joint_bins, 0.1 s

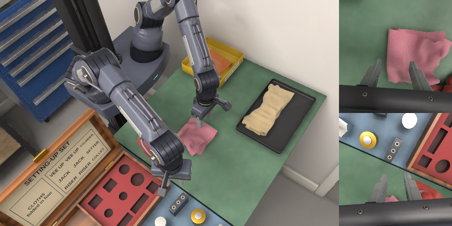R joints -8 48 -32 51 4 81 46, 609 -323 182, 0 0 -100, -87 -50 0, 30. L joints -30 54 -8 81 -9 52 30, 510 -25 58, 0 -9 -100, -3 -100 9, 50. Torso joints 525. Camera 889 -548 1091, -41 38 -83, 78 62 -10

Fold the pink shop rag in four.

128 128 128 128 128 128 128 69 129 130 128 129 128 125 129 116 128
